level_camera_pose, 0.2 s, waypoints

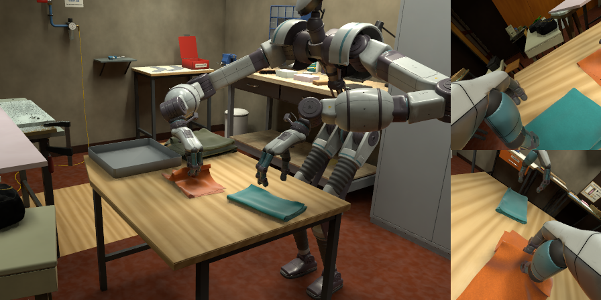R -112 595 1564, 1 100 -1, 54 -1 -84, 0, tips 22 54 151, 31 71 155, 6 67 152. L 173 528 1340, -8 100 -6, 77 9 63, 80, tips 21 -8 153, 30 -108 155, 5 -108 155. Base. Camera 1372, 1 31 95, 100 -3 0
R472649641501600499554499416000t500500500i500500500m500500500 L543632585492600494577509563080t500500500i500500500m500500500 B500500500

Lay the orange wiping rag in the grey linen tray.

R472643641501600499554499416000t503524489i498478491m501494498
